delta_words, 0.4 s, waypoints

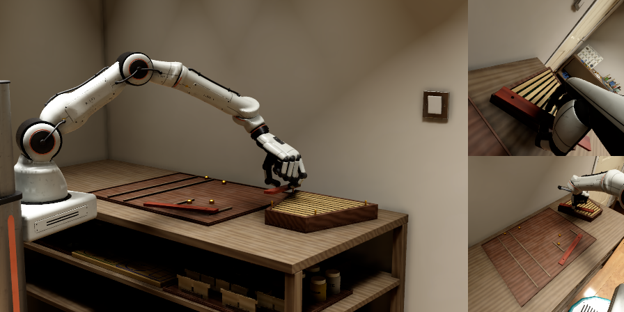R 166 508 2193, -1 100 -2, 91 0 -40, 13, tips 25 42 155, 25 89 157, 9 63 90, -14 61 80, -31 59 73. Base. Camera 1414, 0 18 98, 100 0 0

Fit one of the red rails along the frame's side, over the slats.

R left 1 down 4 away 1 tipaway 3 tipright 2 close 13t501507497i501493497m500500500r500500500l501500500
